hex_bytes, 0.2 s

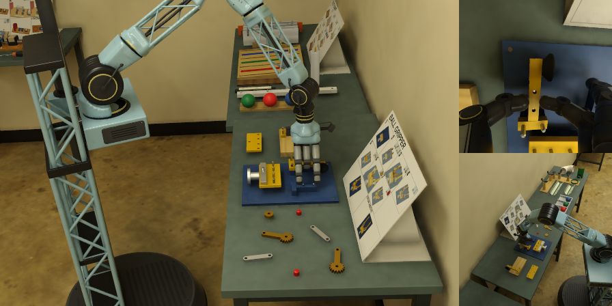R 192 1071 1651, 2 100 -4, -4 -3 -100, 15, tips 0 -22 157, 30 96 176, 0 16 160, -30 96 176. Camera 1113, -4 52 85, 100 7 0

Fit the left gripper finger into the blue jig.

7F0738701800800800E728007F57F5800800800800800800800800800
